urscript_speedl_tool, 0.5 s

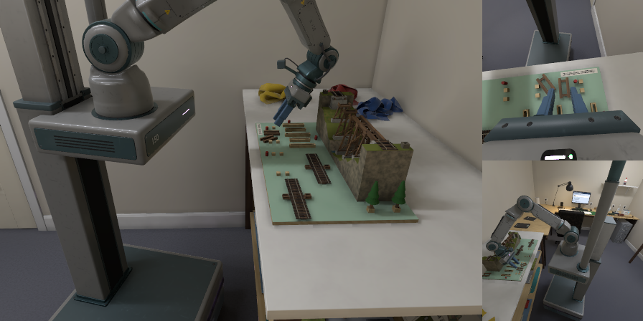R 115 379 982, -52 86 1, 1 0 100, 31. Base. Camera 440, 0 47 88, 100 0 0

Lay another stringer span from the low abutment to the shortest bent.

speedl(in_tool([-0.011, 0.006, 0.027, 0.02, 0.01, -0.02]), a=5)
rq_move(183)
set_base([0.000, 0.000, 0.000])
